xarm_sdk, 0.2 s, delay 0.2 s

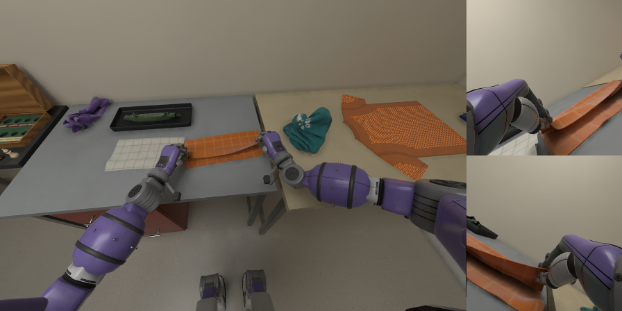R 555 -151 845, 70 21 -68, 67 13 73, 0, tips 18 40 125, 25 50 126, 5 42 122, -10 43 56. L 515 144 847, 64 -31 -70, -70 13 -70, 0, tips 11 -42 124, 21 -45 124, 6 -51 127, -10 -43 55. Base. Head -5 55. Camera 143 -6 1340, 57 -5 -82, -9 -100 0
right.set_servo_cartesian([554.6, -150.7, 845.0, 133.0, -2.6, 104.2])
right.set_gripper_position(0)
right.move_thumb(17.7, 40.4, 125.1)
right.move_index(25.1, 50.0, 125.7)
right.move_middle(5.5, 41.6, 122.4)
right.move_ring(-9.9, 42.8, 55.5)
left.set_servo_cartesian([514.6, 143.8, 847.0, -134.8, -7.7, -108.3])
left.set_gripper_position(0)
left.move_thumb(11.4, -42.0, 124.1)
left.move_index(21.3, -45.1, 123.9)
left.move_middle(5.8, -50.7, 126.8)
left.move_ring(-9.8, -42.9, 55.3)
base.move(0.0, 0.0, 0.0)
head.move(-4.9, 54.9)

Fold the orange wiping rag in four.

right.set_servo_cartesian([545.4, -150.9, 843.5, 132.9, -2.6, 104.2])
right.move_thumb(19.1, 70.9, 110.5)
right.move_index(18.5, 34.1, 118.4)
right.move_middle(3.9, 33.3, 116.7)
left.set_servo_cartesian([502.3, 143.5, 846.9, -140.5, -9.2, -107.4])
left.move_thumb(18.5, -71.2, 110.7)
left.move_index(19.2, -34.2, 118.7)
left.move_middle(4.8, -33.8, 116.9)
left.move_ring(-9.8, -42.1, 56.0)
base.move(0.2, 0.1, 0.0)
